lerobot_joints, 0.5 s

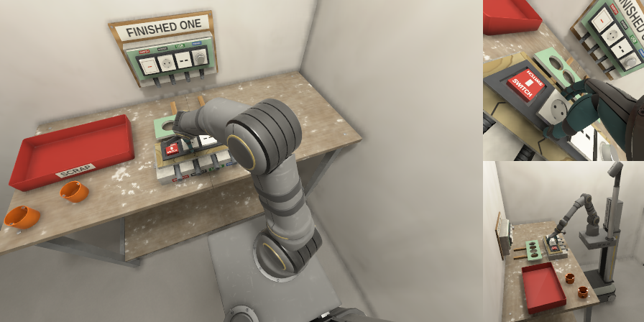R joints -20 19 3 109 -41 22 58, 520 160 84, 0 0 -100, 100 -1 0, 66, tips 13 0 104, 20 79 105, 6 79 105. Torso joints 530. Base. Camera 7 135 641, 54 -20 -82, -34 -94 0
{"j1.pos": -20.3, "j2.pos": 19.2, "j3.pos": 2.6, "j4.pos": 108.9, "j5.pos": -41.4, "j6.pos": 22.2, "j7.pos": 57.6, "grip.pos": 82, "thumb_x.pos": 12.9, "thumb_y.pos": 0.0, "thumb_z.pos": 104.3, "index_x.pos": 20.2, "index_y.pos": 78.7, "index_z.pos": 105.4, "middle_x.pos": 5.6, "middle_y.pos": 79.0, "middle_z.pos": 104.8, "t1.pos": 530.0, "forward.pos": 0.0, "left.pos": 0.0, "turn_left.pos": 0.0}

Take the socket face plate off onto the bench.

{"j1.pos": -20.1, "j2.pos": 19.3, "j3.pos": 2.8, "j4.pos": 108.8, "j5.pos": -41.1, "j6.pos": 22.3, "j7.pos": 57.4, "grip.pos": 46, "thumb_x.pos": 16.8, "thumb_y.pos": 54.7, "thumb_z.pos": 87.4, "index_x.pos": 17.8, "index_y.pos": 47.4, "index_z.pos": 101.3, "middle_x.pos": 4.6, "middle_y.pos": 49.6, "middle_z.pos": 98.8, "t1.pos": 529.9, "forward.pos": 0.0, "left.pos": 0.0, "turn_left.pos": 0.0}
